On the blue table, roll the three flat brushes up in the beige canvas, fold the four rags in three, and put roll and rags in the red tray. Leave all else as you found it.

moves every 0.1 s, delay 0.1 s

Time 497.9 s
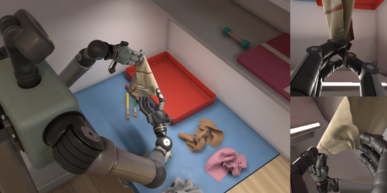C547 R510776518474458587438577519079t500451645i523548647m500548647r477548646e509754401 L497728530568553551442497581000t500508644i523506643m500492649r477504644e400766509

R490500513
R491499512
R492499510
R493499509
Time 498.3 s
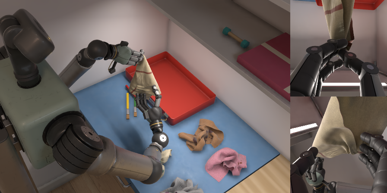C547 R506777523474458587438577519079t500451645i523548647m500548647r477548646e507754404 L497728530568553550442497581000t500508644i523506643m500492649r477504644e400766509

R493499508499500500500
R495499507
R496499505
R497499504
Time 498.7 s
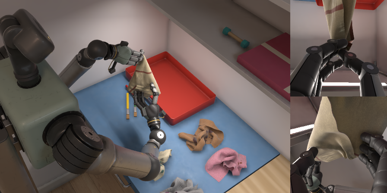C547 R504777527474459588438577518079t500451645i523548647m500548647r477548646e505755408 L497728530568553551442497581000t500508644i523506643m500492649r477504644e400766509

R499498502
R500497501
R501496501
R501494501
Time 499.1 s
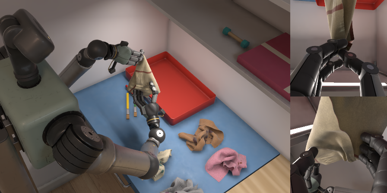C547 R504776529474459588439577518079t500451645i523548647m500548647r477548646e504754409 L497728530568553550442497581000t500508644i523506643m500492649r477504644e400766509

R502492501
R503491501500500499500
R503492501
R501493500
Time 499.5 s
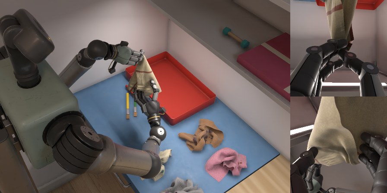C547 R505773530474459588439577518079t500451645i523548647m500548647r477548646e507752408 L497728530568553550442497581000t500508644i523506643m500492649r477504644e400766509

hold
R500498499
hold
hold
